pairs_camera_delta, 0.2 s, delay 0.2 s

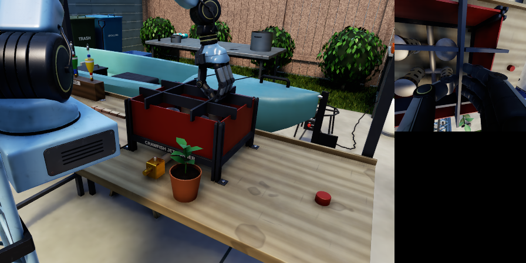R 66 -128 1000, 15 94 32, 84 5 -54, 1, tips 0 -14 175, 30 11 177, 0 11 177, -30 11 177. Base. Camera 544, 3 -91 -42

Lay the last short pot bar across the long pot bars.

position x=-1 y=+3 z=+0 grip=+2 thumb thumb_x=+0 thumb_y=-1 thumb_z=+0 index index_x=+0 index_y=+1 index_z=+0 middle middle_x=+0 middle_y=+1 middle_z=+0 ring ring_x=+0 ring_y=+1 ring_z=+0 | base forward=+0 left=+0 turn_left=+0.0
